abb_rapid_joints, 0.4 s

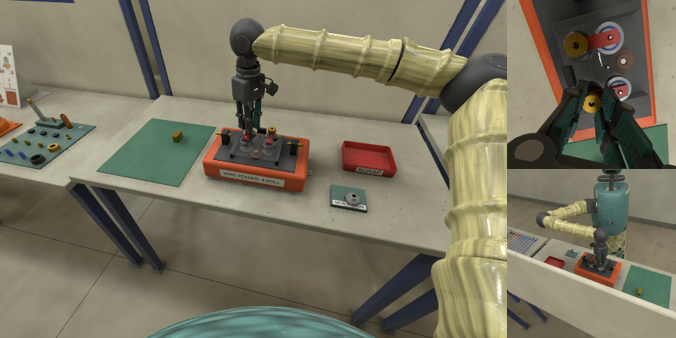R joints 105 36 87 102 103 94 -153, 726 -75 149, 0 0 -100, -62 78 0, 21. Torso joints 500. Base. Head -7 44. Camera 131 -11 532, 71 -9 -70, -13 -99 0
MoveAbsJ [105.2,35.9,87.2,101.6,103.3,93.6,-152.6], vmax, fine, tool0;
g_MoveTo 21.1;
Set_torso [499.8];
Set_base [0.0,0.0,0.0];
Set_head [-7.4,44.1];

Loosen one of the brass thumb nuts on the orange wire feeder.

MoveAbsJ [105.2,35.9,87.3,101.6,103.3,93.7,-155.6], vmax, fine, tool0;
g_MoveTo 32.2;
Set_base [0.1,0.0,0.0];
